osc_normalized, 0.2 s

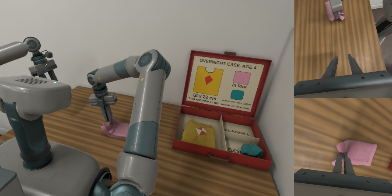R 532 41 48, 4 -21 -98, 16 -96 21, 8. L 520 344 171, 0 -34 -94, -100 -1 1, 42. Base. Camera -207 -337 651, 85 21 -48, 27 -96 6

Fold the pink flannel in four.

[0.014, -0.087, 0.080, 0.094, 0.011, -0.011, 0.93, 0.000, 0.000, 0.000, 0.000, 0.000, 0.000, 0.35, 0.000, 0.000, 0.000]
